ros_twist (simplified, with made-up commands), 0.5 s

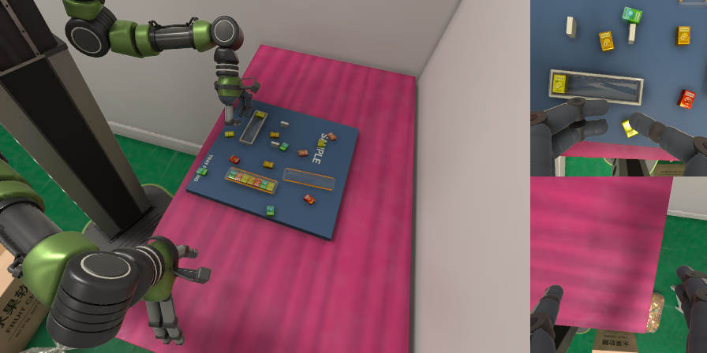R 645 -96 149, 15 7 -99, 58 -81 3, 126, tips 0 -75 146, 12 74 147, -12 74 147. L 380 344 77, 25 11 -96, 36 -93 -2, 20, tips 0 19 129, 12 -18 130, -12 -18 130. Base. Camera 833 -123 716, -35 46 -82, 76 65 4

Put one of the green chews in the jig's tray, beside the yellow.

right_twist: {linear: {x: 0.001, y: 0.000, z: 0.000}, angular: {x: 0.00, y: 0.00, z: 0.00}}
right_gripper: {position: 0.126}
right_thumb: {thumb_x: 0.000, thumb_y: 0.000, thumb_z: 0.000}
right_index: {index_x: 0.000, index_y: 0.000, index_z: 0.000}
right_middle: {middle_x: 0.000, middle_y: 0.000, middle_z: 0.000}
left_twist: {linear: {x: 0.022, y: -0.253, z: -0.016}, angular: {x: -0.23, y: 0.31, z: 0.03}}
left_gripper: {position: 0.020}
left_thumb: {thumb_x: 0.000, thumb_y: 0.000, thumb_z: 0.000}
left_index: {index_x: 0.000, index_y: 0.000, index_z: 0.000}
left_middle: {middle_x: 0.000, middle_y: 0.000, middle_z: 0.000}
cmd_vel: {linear: {x: 0.000, y: 0.000}, angular: {z: 0.000}}
